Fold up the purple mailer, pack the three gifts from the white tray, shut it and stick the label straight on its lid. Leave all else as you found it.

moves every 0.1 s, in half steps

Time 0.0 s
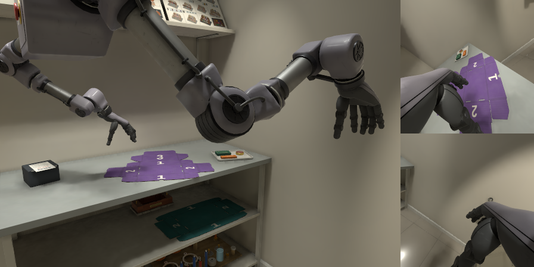C513 R600539421500600500581500559096t515488623i526605624m505606625r484606622l460602603e513522375 L413575542500600500419500441096t515512623i526395624m505394625r484394622l460398603e323489509

hold
R500494500 L500494500e500494500
R500480500e500480500 L500480500e500480500
R500464500e500466500 L500464500e500464503
R500456500e500458500 L500456500e500450508
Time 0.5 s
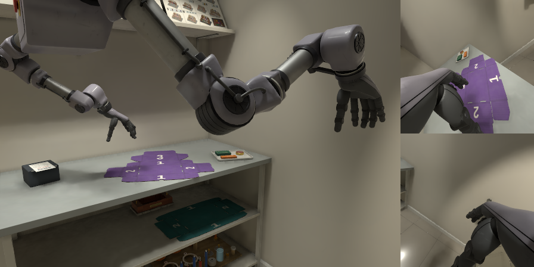C513 R600534421500600500581500559096t515488623i526605624m505606625r484606622l460602603e513518375 L413570542500600500419500441096t515512623i526395624m505394625r484394622l460398603e323484510

R500458500e500458500 L499456501e501450507
R500466500e499462501 L499466501e499470490
R500482500e499478501 L500482500e499488487
Le500498494
hold
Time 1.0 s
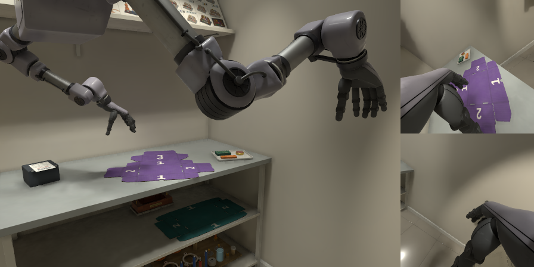C513 R600528422500600500581500559096t515488623i526605624m505606625r484606622l460602603e513511375 L413564542500600500419500441096t515512623i526395624m505394625r484394622l460398603e323478509

hold
hold
hold
Lm500510500r500504501
Lm500534493r502523499l503512505
Lm500554471r505557480l509542503
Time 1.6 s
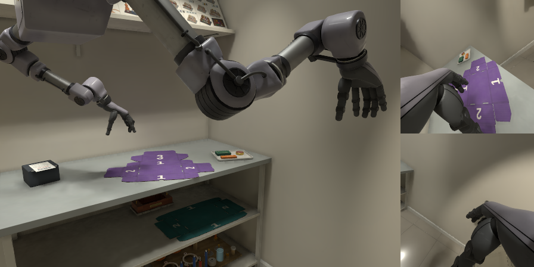C513 R600528422500600500581500559096t515488623i526605624m505606625r484606622l460602603e513511375 L413564542500600500419500441090t515512623i526395624m505420621r485411622l462407607e323478509

Li500501500m500547457r504558455l512561479
Lm500525463r502536451l509546455
Lr500510469l503519457
Lm500502493
Lm500500495r500500495l500500493
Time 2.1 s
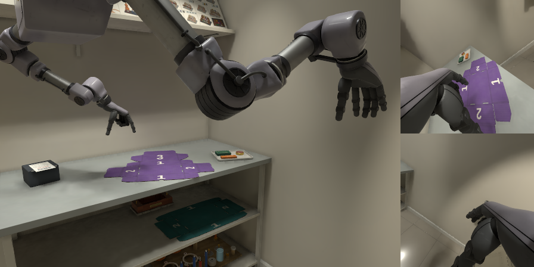C513 R600528421500600500581500559096t515488623i526605624m505606625r484606622l460602603e513511375 L413564542500600500419500441071t515512623i526396624m505457578r489461570l473462561e323478509

Lm500500496r500499496
Rm500490500r500497501
Rm500466493r502477499l503488505 Ll500500499
Rm500446471r505443480l509458503
Ri500499500m500452457r504441455l512439479
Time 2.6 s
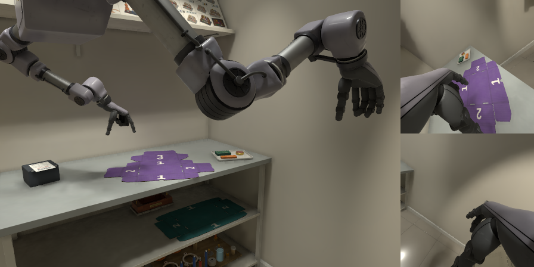C513 R600528421500600500581500559078t515488623i526605624m505558606r488560611l467571609e513511375 L413564542500600500419500441071t515512623i526396624m505457574r489460566l473463560e323478509

Rm500475463r502464450l509454455
Rr500490469l503481457
Ri500501500m500498493r500500486
Rm500500495l500500493
R493500501503492500500t500502501i499493501 L508500500499506499500t500498501i499507501
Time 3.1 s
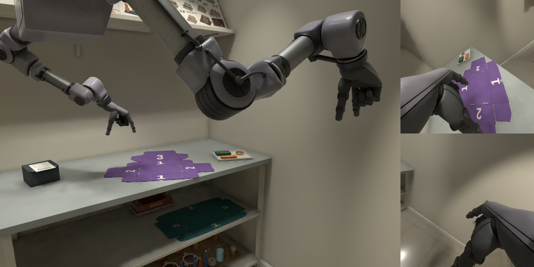C513 R600528422500600500581500559071t515488623i526605625m505544576r489540567l473537561e513511375 L413564542500600500419500442071t515512623i526396625m505457574r489460566l473463559e323478509

R473504501507470499500t500506501i499489501 L531504500499526493500t500494501i499510501
R449510502511452497500t500509501i499488500l500500499 L554508501497546489500t500491502i499511501
R422516503517444497500t500511501i499490498 L564510494497554486500t500489501i499510498
R402520509518442499500t500511500i499490493 L562508484499554484500t500489501i499510493
R384528510516442499500i499491489 L560510470499554484500t500494499i499510489
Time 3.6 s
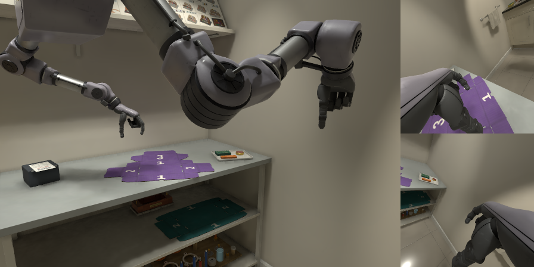C513 R581532423500599512546490588046t515503625i524584621m505544575r489540566l473537560e508511356 L428566540511599496402510481046t515498625i524416621m505457574r489460566l473463559e329488509

R378532513516444499500t500504496i500491487 L558512460497554486500t500495496i500509487
R378536513517450500500t500506492i499491491 L557514450497554486500t500493491i499509491
R380538511514454500500t500508489i499491496 L554514438497554486500t500491487i499509496
R378542510511456500500t500509487i499491499 L553516426497556486500t500491487i499508499
R378546513511458500500t500509492i499495500 L552518416497556486500t500491492
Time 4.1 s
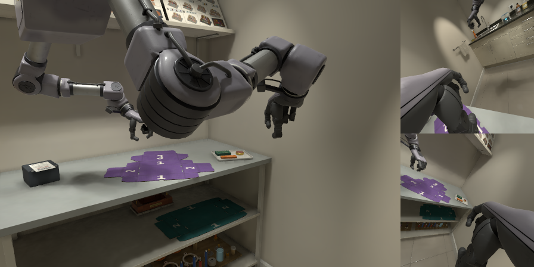C513 R548542427494597522504478598027t515515611i523570610m505544575r489540566l473537559e495510339 L444570524520597486408524530026t515485610i523430610m505457574r489460566l473463559e342506503

R381548513511460500500t500510496i500497500 L549518404496554487500t500490496
R378552513511462500500t500504500 L547520396496554487500t500498500i500504499
R381554513511464500500t500506498i499492497m500500498r500500498l500501499 L544522393496552487500t500501500i500501500
R384556513510466502500t500500499i500500499m500500499r500500499l500501500 L538522390497548489500t500498500
R387558513508468500500t500503499i500502500 L534520392499544490500t500496498i500502499
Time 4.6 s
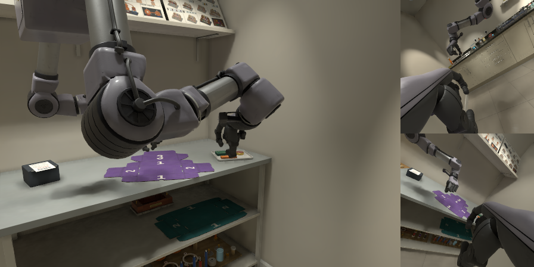C513 R516556431486595528472469591017t515522608i523565608m505544573r489540565l473538559e475519341 L456575495524594474435535567019t515479609i523433610m505457574r489460566l473463559e365525481

R387560513508468500500m500500501r500500501l500500501 L527518404499538493500t501488496i499510495m500500497r500500498l500499498
R388562511508470500500 L513510445497522497500t500499500i500499500m500500499r500501500l500499500
R390564513508470500500 L503504483t500501501m500500501r500500501l500500501
R387568516507470499500 Lr500500501
R407558510506476500500
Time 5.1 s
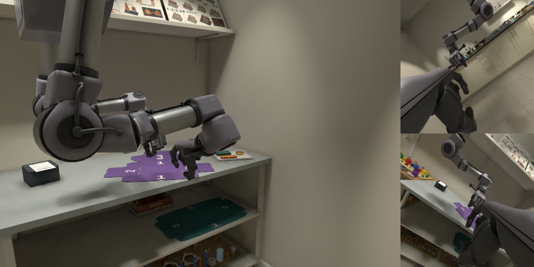C513 R486574435479593531448463577016t516525608i523568609m505544574r489540566l473538560e448526357 L459576484522593470446538575016t516476608i523432609m505457574r489460566l473462560e376529470

R449532505503486500500i500500501
R484510501
hold
hold
hold
hold
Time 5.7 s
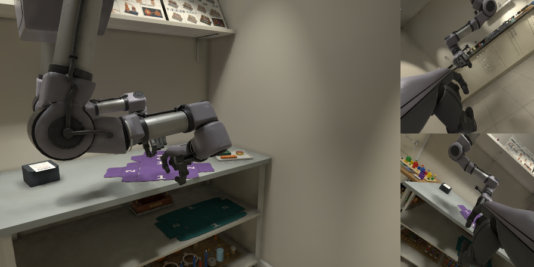C513 R482576435478593530445463575016t516525608i523568610m505544574r489540566l473538560e442526361 L459576484522593469446538575016t516476608i523432609m505456574r489460566l473463560e376529470

B501499502
B504498507
B507496514
B511495521
B515493528
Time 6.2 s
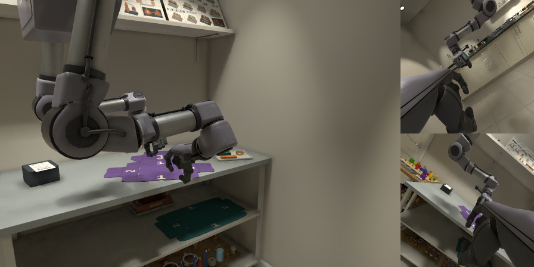C513 R485576439477593529442463572016t516525608i523568610m505544574r489540566l473538560e448526363 L460576487523593471442538572016t516476608i523432609m505456574r489460566l473463560e377529469

B518491535
B521489541
B525488547
B528487552
B531486558
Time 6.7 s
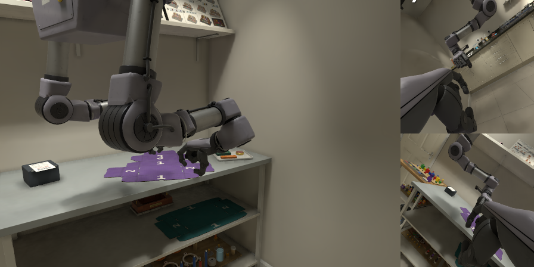C513 R495576453472593525430463561016t516525608i523568610m505544574r489540566l473538560e470526371 L462576496528593475430538561016t516476608i523432609m505456574r489460566l473463560e383529464

B533485563
B535484566
B537483570
B540482575
B542482578
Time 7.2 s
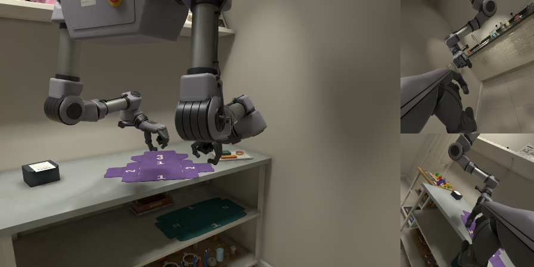C513 R506576478467593516416463540016t516525608i523568610m505544574r489540566l473538560e502526392 L462576511534593483417538540016t516476608i523432609m505456574r489460566l473463560e394529460

B542482579
B543481581
B544481583
B544481583
B545480585
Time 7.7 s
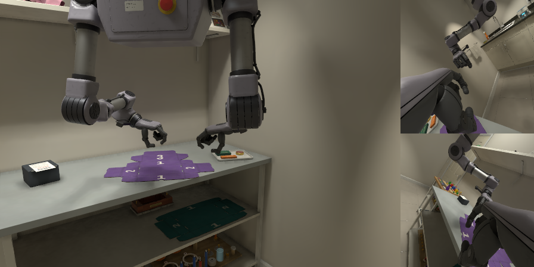C513 R508576510463593505408463513016t516525608i523568610m505544574r489540566l473538560e531527426 L457576528537593495408538513016t516476608i523432609m505456574r489460566l473463560e408529458

B546480585
B545481584
B544481583
B543481581
B541482577
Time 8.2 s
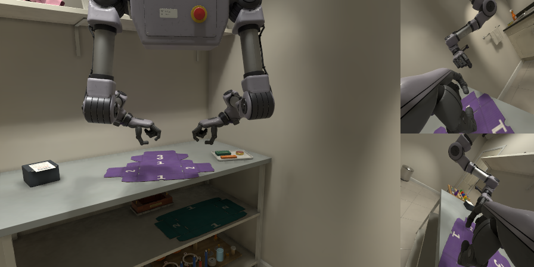C513 R502576541463593494409463484016t516525608i523568610m505544574r489540566l473538560e549527469 L447576542537593506409538484016t516476608i523432609m505456574r489460566l473463560e422529461

B539483574
B537483570
B535484566
B534485563
B531486558
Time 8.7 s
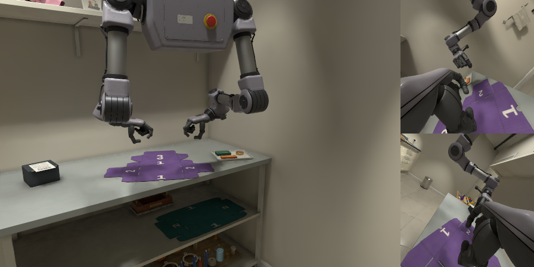C513 R489576564466593485416463461016t516525608i523568610m505544574r489540566l473538560e553527507 L436576552534593516416538462016t516476608i523432609m505456574r489460566l473463560e433529467

B528487553
B524488547
B521489541
B518491534
B515493528
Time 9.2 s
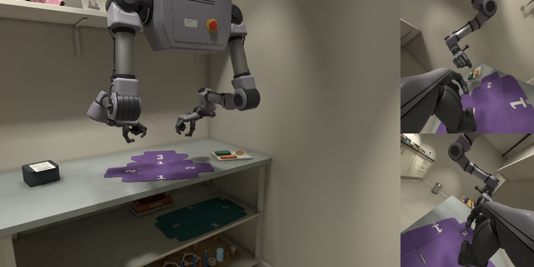C513 R478576576469593479423463448016t516525608i523568610m505544574r489540566l473538560e551527532 L428576555531593521423538449016t516476608i523432609m505456574r489460566l473463560e439529472

B511495521
B507496514
B504498508
hold
hold
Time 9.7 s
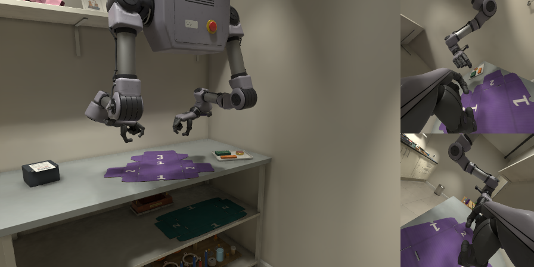C513 R475576579470593478425463445016t516525608i523568610m505544574r489540566l473538560e549527539 L426576556531593522425538446016t516476608i523432609m505456574r489460566l473463560e440529473

hold
hold
hold
hold
R501538501 L501538501
R503576503 L503576503
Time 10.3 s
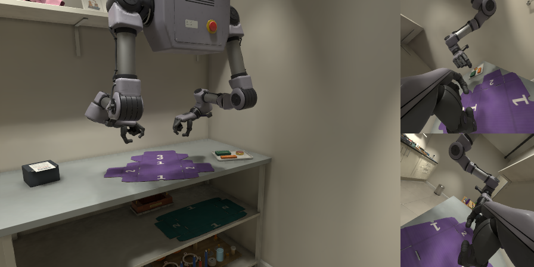C513 R475579579470593478425463445016t516525608i523568610m505544574r489540566l473538560e548527540 L426580556531593522425538446016t516476608i523432609m505456574r489460566l473463560e440529474

R504590504 L504588504
R504590504 L503590503
R503588503 L503588503
R503588503 L503588503
R503582503 L501582504
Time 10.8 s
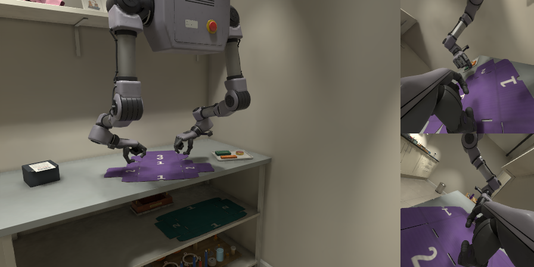C513 R476604580469593478425462446016t516525608i523568610m505544574r489540566l473538560e542529547 L427604557531592522425538446016t516476608i523432609m505456574r489460566l473463560e438530484

R503574503 L501574501
R501560501 L500558500
R501538501 L500536500
R500520500 L500520500
Rt499499501
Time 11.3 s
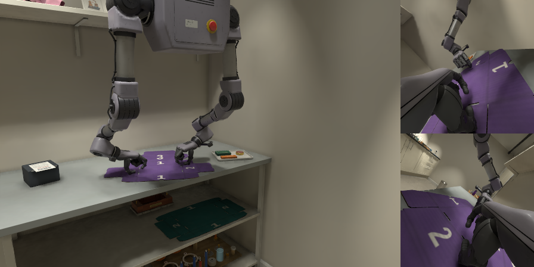C513 R477616581470593479425463445014t516527607i523568610m505544574r489540566l473538560e537530553 L426616558530593522425537445015t517474607i523432609m505456574r489460566l473463560e434530491

Lt498501501
Lt498502501
R499508499t499497502 L506510497
R490506507 L510506485t497503501
R477504517t498496501 L515504469t498503502
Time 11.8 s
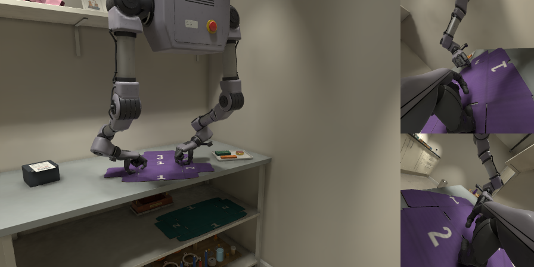C513 R476617581471594480424465445014t518527608i523568610m505544574r489540566l473538560e537530552 L427617557528594521424535445014t514474608i523432609m505456574r489460566l473463560e435531489

R463504528 L519504456t500504502
R456504535 L523504449
R451504536t496498501 L528504448t503503501
R449506533 L532504449t504503501
R453504526 L532504458
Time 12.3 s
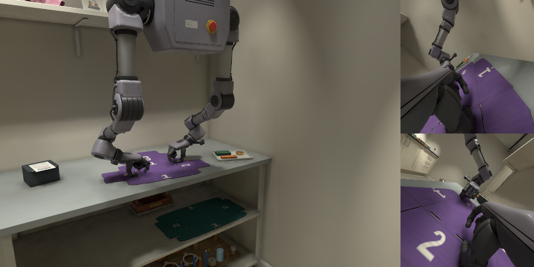C513 R465616591470593479424464445016t515525609i523568610m505544574r489540566l473538560e526530562 L433616546529593522424536446016t513475609i523432609m505456574r489460566l473463560e440530479

R466502519t498498500 L526502469t504502500
R481484515499500501500t499498500 L513484490t504502500
R498466516500500497500 L496464516t504502500
R516464540507500487500t501500500 L477464556t501500500
R529474570514500480500t502502500 L462476590t499498499
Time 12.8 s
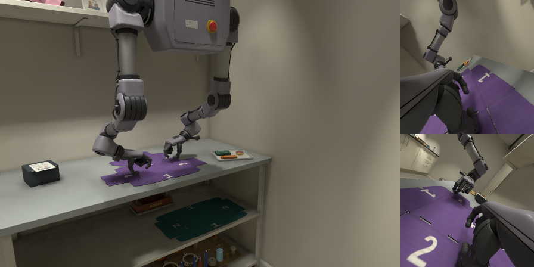C513 R462611597474595481423468445018t514523609i523568610m505544574r489540566l473538560e524530564 L434611547530593522425537446018t517477609i523432609m505456574r489460566l473463560e442530478

R534480590519500476500 L455482608
R532484581519500476500 L455486606
R521492547512500483500 L455486603t499500500
R507498516 L459488593
L474492559
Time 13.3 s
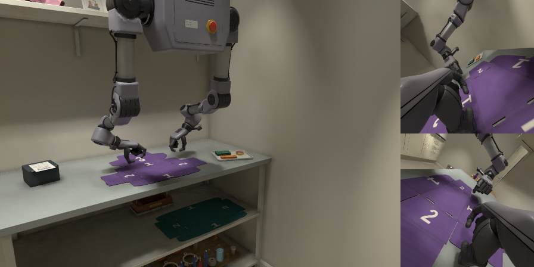C513 R469608613490599493419488442016t515525609i523568610m505544574r489540566l473538560e524529569 L422607576531593522425538446016t516476608i523432609m505456574r489460566l473463560e431529503

L491496520
hold
hold
R494528506 L505532514
R490552510500498500500 L514558523
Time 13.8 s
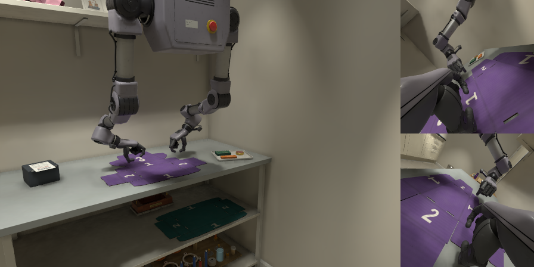C513 R469611613490599493420488442016t515525609i523568610m505544574r489540566l473538560e523529571 L421609579531593522425538446016t515476608i523432609m505456574r489460566l473463560e428528508

R489550508 L511550520
R489540497 L504536507
R483522486 L500518497
R479508484
R489502489 L504510496
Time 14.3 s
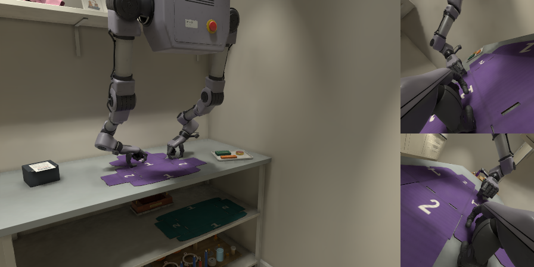C513 R465619613490599493420488441018t516522609i523568610m505544574r489540566l473538560e516527575 L422616582529593521424536445014t516474607i523432609m505456574r489460566l473463560e424526516

R493500490t500503499
R494494491 Lt498503501
R493484493t500505499 L504510493503500497500t498503502
R493474493t500506498
R490470490 Lt498503502
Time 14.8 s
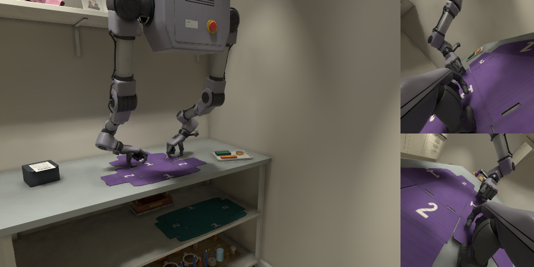C513 R464616612490599493420488441020t515521610i523568610m505544574r489540566l473538560e517528573 L422616582528594521424535445015t516474608i523432609m505456574r489460566l473463560e425526515

R486468489t500507497
R483468486t501508497 Lt498504501
R480470483t501508497
R475472480t501508498
R472476477 Lt498504501
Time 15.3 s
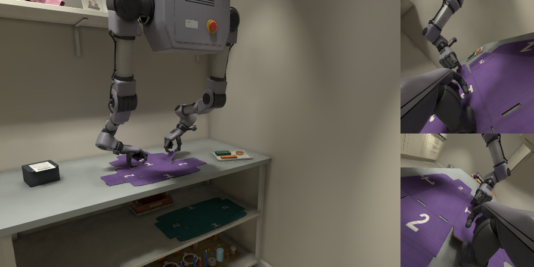C513 R461608610490599493420488441017t515524607i523568610m505544574r489540566l473538560e518529566 L422616582528594521424535445015t516475608i523432609m505456574r489460566l473463560e426526515

R469482474497500503500t501507499
R466494471491500508500t501506500
R464506468487500515500 Lt497504501
R461512466484500521500t500500504
R461508468483500525500t500498503 Lt497505501
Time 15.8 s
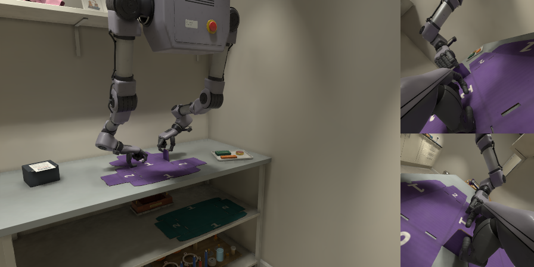C513 R451606602481597486422476443010t516531606i523568610m505544574r489540566l473538560e514529565 L422616582528594521425535445014t515474608i523432609m505456574r489460566l473463560e426526515

R464516474484500521500t500497503
R468530476489500514500t499496502 Lt498506501
R476538481t499496501
R487542490
R493534496t500497500 Lt498506501
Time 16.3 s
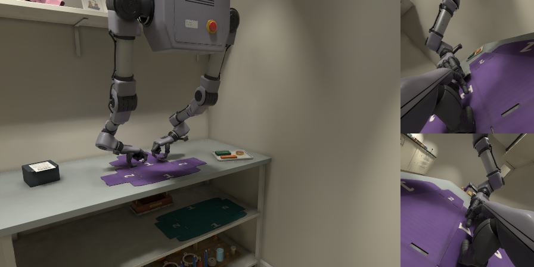C513 R444614597470593478425463445014t516526609i523568610m505544574r489540566l473538560e508526573 L422616582528594521425535445015t515474608i523432609m505456574r489460566l473463560e426526514

R497520497 L500506494
Rt500497500 L497484491501502496500t498507502
R500506497t499497501 L485460484499502499500
L458464466494500506500t500500501
Rt498496502 L433486448489500514500t501496499
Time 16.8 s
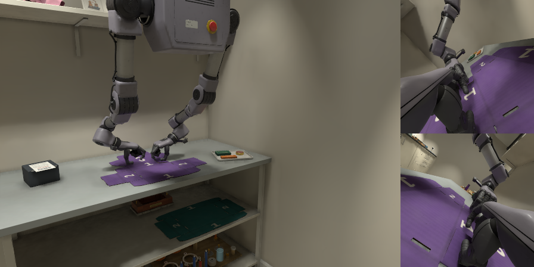C513 R443616597471593478425463445014t516526607i523568610m505544574r489540566l473538560e506525575 L418611579526595519424533444021t514480610i523432609m505456574r489460566l473463560e428528508

L417500438486500520500t502495498
L420506441486500520500t501497499
Rt498496503 L436520451488500517500
L452532465490500513500
Rt498495503 L478536486
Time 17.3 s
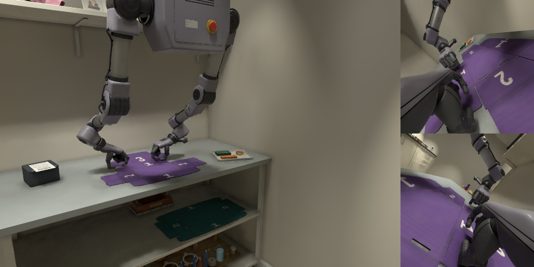C513 R443616597471593478425464445015t516526608i523568610m505544574r489540566l473538560e506525575 L399615564511599508420514441016t515476609i523432609m505456574r489460566l473463560e421528502

L501530501
Rt497495503 L517520512
L520506514
Rt497494503 L515502510
L508500503
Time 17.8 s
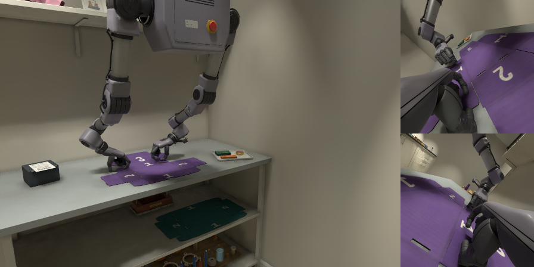C513 R443616597471593478425464445015t516526608i523568610m505544574r489540566l473538560e506525575 L401619566510599507420512441018t515477608i523432609m505456574r489460566l473463560e422528506

L504492501t500498500
L504482501500500500500t501497500
Rt496494502 L504476501t501496499
L507472504
R501506499500500503500 L511470506t501495498
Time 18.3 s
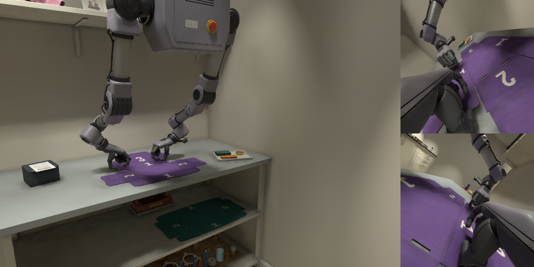C513 R443616596471593478425464445016t516525607i523568610m505544574r489540566l473538560e507526575 L402614566510599507420512441018t515478609i523432609m505456574r489460566l473463560e424529503

R501506499t497495502 L514468509
L518468513t501494498
L522472514
Rt497495502 L527474519
Rt498495501 L531480520501500499500
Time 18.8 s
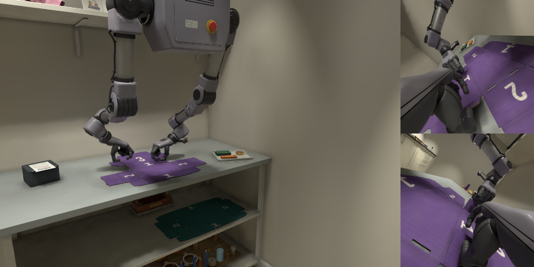C513 R443616596471593479425464445016t515525607i523568610m505544574r489540566l473538560e507526574 L406606569509599507420512441016t516475607i523432609m505456574r489460566l473463560e430530501

L534492523506500492500t501496500
Rt498496501 L539504526512500483500
L546512530516500476500t500498503
L551518529519500473500t499502506
Rt497496501 L544528525516500479500t498506506
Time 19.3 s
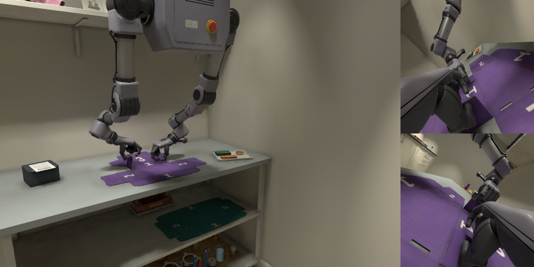C513 R443616596471593479425464445016t516524607i523568610m505544574r489540566l473538560e507526574 L417606577524596517423530444011t517471607i523432609m505456574r489460566l473463560e430529504

L532530524511500486500t499505503
Rt498495501 L525540520
L514542511503500497500t499503501
Rt498494501 L507532504t499503500
L504520501
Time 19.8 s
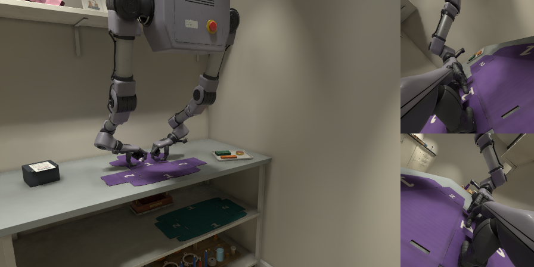C513 R443616596471593479424464445017t515523607i523568610m505544574r489540566l473538560e507526574 L422615581530593522425538446016t515475610i523432609m505456574r489460566l473463560e425526514

Rt497494501
hold
Rt497494501
hold
hold
R506504500 L503502500t498504502
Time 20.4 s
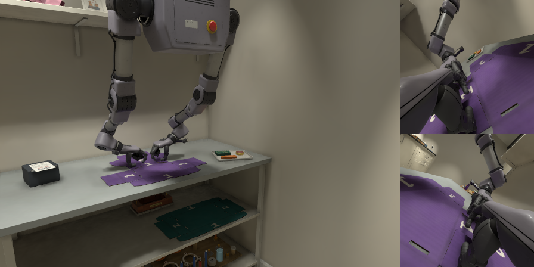C513 R443616596471593479425464445019t515521607i523568610m505544574r489540566l473538560e507526574 L422616581530593522425537445015t516474608i523432609m505456574r489460566l473463560e425526514

R508486503t498495501 L500484497
R514464509 L494462494
R517454512500500500500t500498500 L487454487499500501500
R520458514503500494500 L480458483494500506500
R525466517506500492500t502506501 L473468481494500508500t501499500
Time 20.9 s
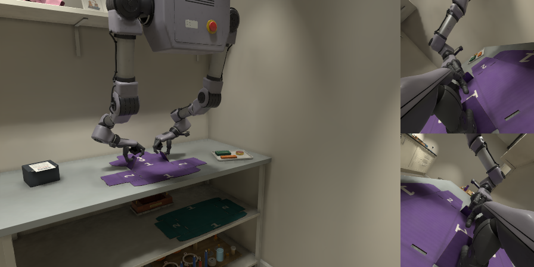C513 R447606599473594481424467444024t513517608i523568610m505544574r489540566l473538560e513528568 L419606578527594520424533444019t514478610i523432609m505456574r489460566l473463560e430529506

R529470522507500490500t502507501 L471470478493500510500t501498499
R527458513506500492500t502507501 L483456477493500510500t501497499
R525446503506500492500 L502442473
R545462481504500493500t501502500 L535462452
R568486458504500493500 L563488430501500496500
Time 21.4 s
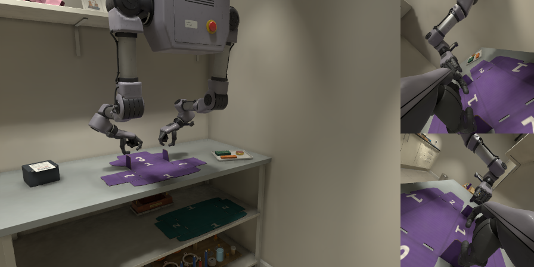C513 R457596600480597486422475443016t515525609i523568610m505544574r489540566l473538560e520530559 L420596569522596517422527443016t515475609i523432609m505456574r489460566l473463560e437530495

R584502446504500493500 L582502418504500493500
R578506449503500494500 L574504422504500493500
R547502471 L543502455
L514500486
R497500503500498500500
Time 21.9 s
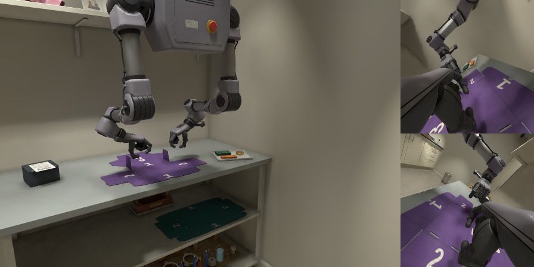C513 R470597591483598488421479443016t516525609i523568610m505544574r489540566l473538560e533530547 L432596556525595519424531444016t515475609i523432609m505456574r489460566l473463560e449529480

hold
R507502496 L507502493
R537504478501500496500 L534502466501500496500
R567504457503500494500 L563502436504500493500
R584506443504500493500 L577504416504500493500
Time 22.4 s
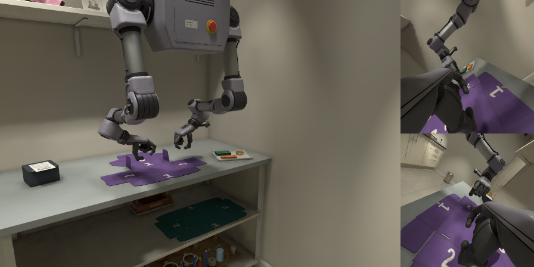C513 R480597585486598489421482442016t516525609i523568610m505544574r489540566l473538560e539529543 L441596547528594520424535444016t515475609i523432609m505456574r489460566l473463560e454527473

R584506446506500494500 L573502423506500494500
R581504449506500494500 L544500457
R574504453503500494500 L514500486
R544502474
R514502492
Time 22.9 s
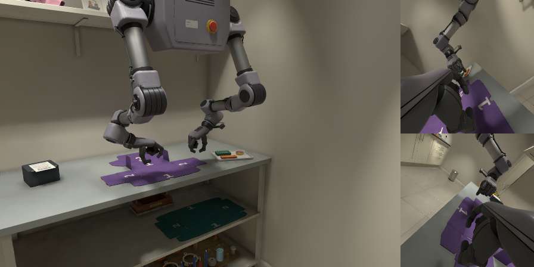C513 R497598574490599493420488441016t516525609i523568610m505544574r489540566l473538560e556522531 L450596539530593523425538445016t515475609i523432609m505456574r489460566l473463560e461523464

hold
hold
R500532500 L507538504
R500566500 L513576507
R499578501 L513584510
